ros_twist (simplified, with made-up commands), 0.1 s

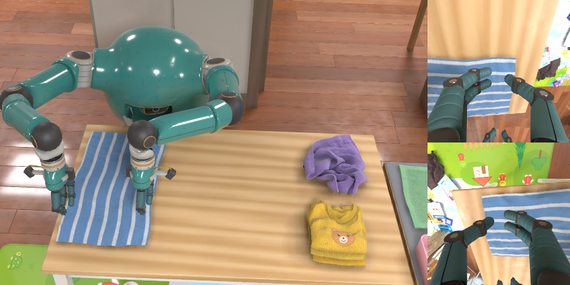R 664 -145 873, 9 4 -100, -100 0 -9, 16, tips 0 -17 143, 12 17 145, -12 17 145. L 652 66 882, 10 -4 -99, 100 0 10, 22, tips 0 19 144, 12 -20 146, -12 -20 145. Base. Camera 1584 292 1993, -73 -3 -68, -6 100 2

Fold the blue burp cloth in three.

right_twist: {linear: {x: 0.056, y: -0.010, z: -0.073}, angular: {x: -0.04, y: 0.20, z: 0.05}}
right_gripper: {position: 0.027}
right_thumb: {thumb_x: 0.000, thumb_y: 0.000, thumb_z: 0.000}
right_index: {index_x: 0.000, index_y: 0.000, index_z: 0.000}
right_middle: {middle_x: 0.000, middle_y: 0.000, middle_z: 0.000}
left_twist: {linear: {x: 0.047, y: -0.017, z: -0.084}, angular: {x: 0.05, y: 0.17, z: 0.01}}
left_gripper: {position: 0.027}
left_thumb: {thumb_x: 0.000, thumb_y: 0.000, thumb_z: 0.000}
left_index: {index_x: 0.000, index_y: 0.000, index_z: 0.000}
left_middle: {middle_x: 0.000, middle_y: 0.000, middle_z: 0.000}
cmd_vel: {linear: {x: 0.000, y: 0.000}, angular: {z: 0.00}}
